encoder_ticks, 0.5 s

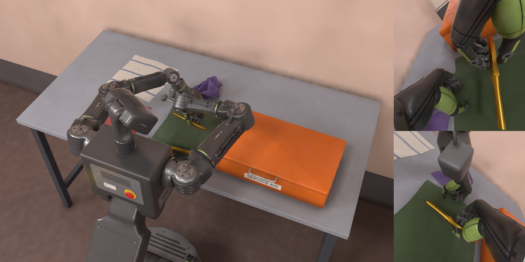R joints 101 19 -109 105 62 -75 99, 492 -21 62, -6 1 -100, 99 -10 -6, 10, tips 16 34 125, 22 59 127, 5 58 125, -13 56 121, -27 53 109. L joints 79 17 -84 57 102 -59 -36, 592 20 17, -7 2 -100, -34 94 5, 36, tips 15 -21 125, 21 -72 125, 5 -72 125, -12 -72 121, -28 -75 109. Torso joints 337. Base. Camera -780 -661 1562, 61 29 -74, 41 -91 -2
3197,2261,813,3238,2749,1190,3171,10,16,34,125,22,59,127,5,58,125,-13,56,121,-27,53,109,2949,2237,1089,2694,3208,1378,1639,36,15,-21,125,21,-72,125,5,-72,125,-12,-72,121,-28,-75,109,337,0,0,2048

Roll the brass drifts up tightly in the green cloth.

3220,2282,832,3310,2821,1191,3132,0,18,56,116,20,43,121,5,52,122,-12,54,120,-27,53,109,2948,2236,1089,2691,3208,1378,1638,36,15,-21,124,21,-71,125,4,-73,126,-12,-72,121,-28,-75,109,338,0,0,2048
